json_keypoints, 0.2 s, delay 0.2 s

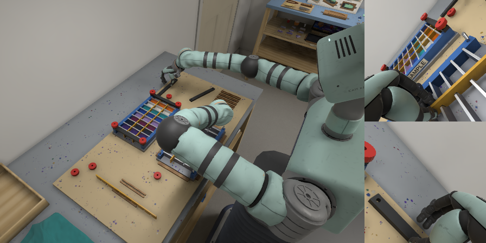R 742 -251 46, 0 0 -100, 100 1 0, 23, tips 13 21 104, 20 57 105, 5 57 105. L 459 -12 59, 0 7 -100, -99 -12 0, 0, tips 12 -33 105, 21 -44 106, 6 -46 104. Base. Camera 195 530 784, 34 -59 -73, -84 -54 5
{"right": {"points": [742.1, -251.1, 166.3, 720.0, -251.0, 46.4, 763.1, -250.8, 46.2], "thumb": [13.0, 21.4, 104.1], "index": [20.3, 57.2, 105.4], "middle": [5.3, 56.9, 105.1]}, "left": {"points": [459.5, -20.3, 178.4, 449.1, -13.2, 58.6, 469.0, -10.8, 58.7], "thumb": [12.4, -33.4, 104.8], "index": [20.6, -44.1, 105.8], "middle": [5.6, -45.8, 104.5]}, "base": [0.0, 0.0, 0.000]}

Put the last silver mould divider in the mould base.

{"right": {"points": [742.4, -251.2, 165.8, 720.3, -251.0, 45.9, 763.2, -250.8, 45.7], "thumb": [13.1, 21.2, 104.1], "index": [20.3, 57.3, 105.4], "middle": [5.2, 57.0, 105.0]}, "left": {"points": [460.1, -20.3, 173.7, 449.7, -13.1, 53.9, 469.5, -10.7, 54.0], "thumb": [15.4, -49.6, 98.7], "index": [18.5, -37.0, 103.2], "middle": [4.5, -38.3, 100.8]}, "base": [-0.1, -0.1, 0.000]}
